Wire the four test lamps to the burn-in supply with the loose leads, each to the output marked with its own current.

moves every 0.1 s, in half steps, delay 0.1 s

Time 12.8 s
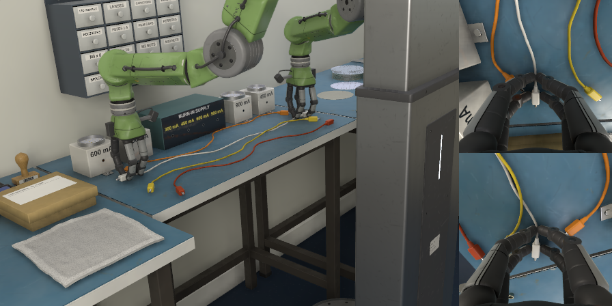C520 R549615659499600500453499588000t519497648i518511649m482515647r482486646e581527593 L433615555500600501564501423000t518507648i518493648m482488647r482514647e500540519

Lt500474484i500536476m500534480r500466480
R505508493i500492498
Rt500512494i500482491m500487495r500513495 L503502497
Rt500521488i500470483m500475488r500525488 Lr500467481
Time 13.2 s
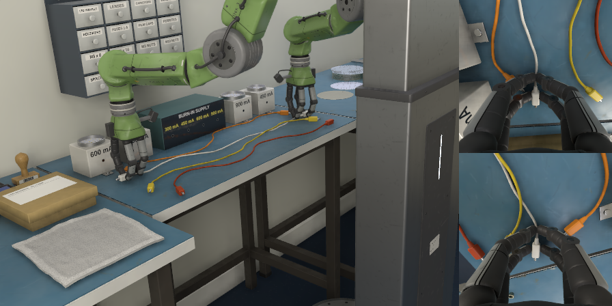C520 R549615659499600501453499588000t519496648i518510649m482515647r482486646e581527593 L433616555500600501564501423000t518505647i518494647m482489646r482512646e500540519

Rt500527483i500462474m500467481r500532481
Ri500463476r500531482
Rt500524485m500469482
hold
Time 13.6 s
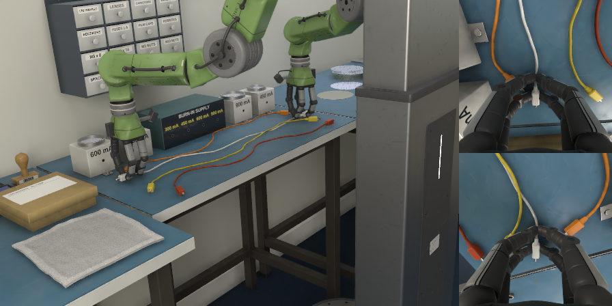C520 R549615659499600500453499588000t519499647i518509648m482512646r482489645e581527593 L433616555500600501564501423000t518505647i518494647m482489646r482513646e501540519

hold
R501494492498496499500 L506494500498502499500
R499480491500490500500 L511482504498504499500
R492452493502480501500 L518462514500508500500
R485434490502472501500 L526446521502514501500
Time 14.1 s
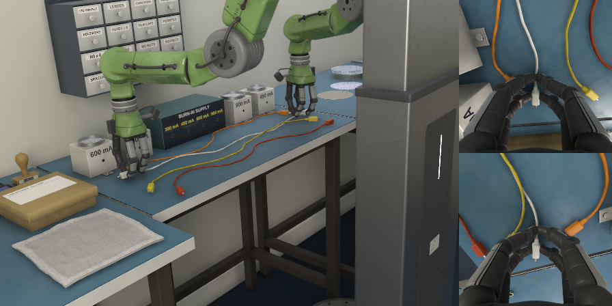C520 R548611658499600500447499585000t519499647i518509648m482512646r482489645e582526591 L435612557500600500561500421000t518506647i518494647m482489646r482513646e502541519

R482448491501462503500 L537442530500518500500
R484472491499452504500 L546448540500524500500
R484490491498448506500 L557466556500534500500
R483494493500446506500 L568484566500542500500
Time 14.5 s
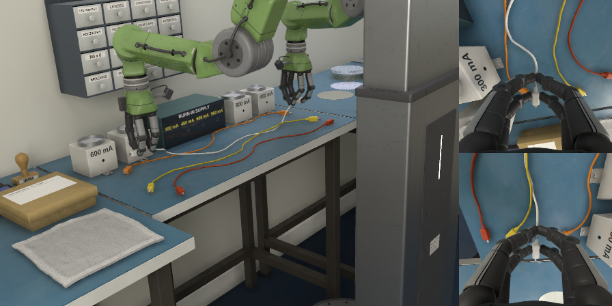C520 R544603656496600500422497563000t519499647i518509648m482512646r482489645e582524590 L445602566499600500546501411000t518506647i518494647m482489646r482513646e507540519

R481496493500448506500 L575494571501546498500
R480496490500448504500 L577496570501546498500
R480498490500446504500 L577498570501546498500
R480498490498446506500 L577498570501546498500
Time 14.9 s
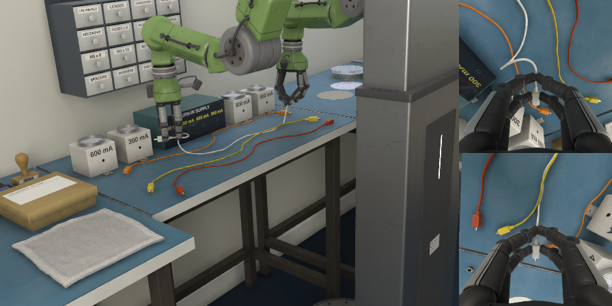C520 R540602654493600498404494528000t519499647i518509648m482512646r482489645e582525590 L461601581500600500513500401000t518506647i518494647m482489646r482513646e510540521

R480498490498446506500 L577498570500546500500
R478498489498448506500 L577496572500544500500
R478496489496448505500 L575496571501542498500
R478496491497446503500 L577498570503542499500
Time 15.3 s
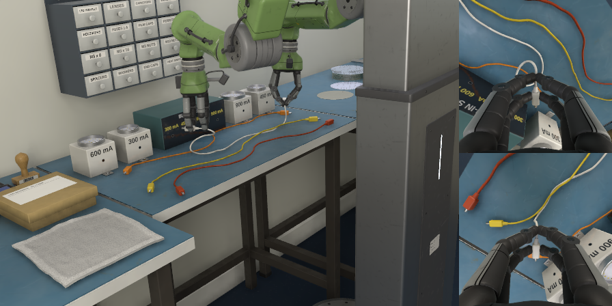C520 R535602652491599493401491489000t519499647i518509648m482512646r482489645e580526592 L477600597499600499480499402000t518506647i518494647m482489646r482513646e511539528

R478500489497446503500 L577498570503542499500
R477500488496448505500e488510514 L575498571501542498500e503492525
R477500488496448505500 L570502567501540498500e507482552
R477504487497448503500 L561512563501540498500
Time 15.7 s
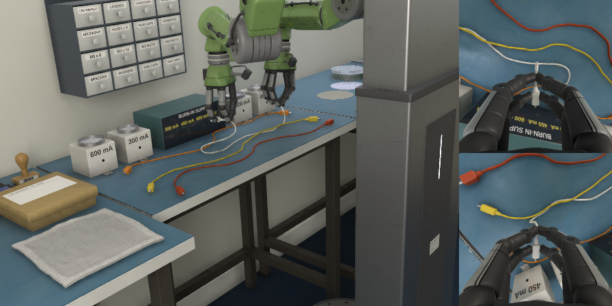C520 R530602650493599487413487452000t519499647i518509648m482512646r482489645e578527595 L493601612499600500451499413000t518506647i518494647m482489646r482513646e512537537

R469514481497450503500 L548522556501536498500
R460524475497454503500 L534532544501532498500
R466522478497464501500 L520528530503524499500
R476514484499478502500 L510520517503514499500
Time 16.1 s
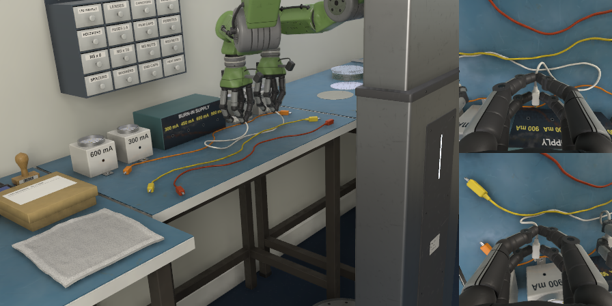C520 R523606646497598483434485426000t519499647i518509648m482512646r482489645e573527598 L501606622500600499432499427000t518506647i518494647m482489646r482513646e514533547

R489506489499490502500 L504508506503506499500
hold
hold
hold
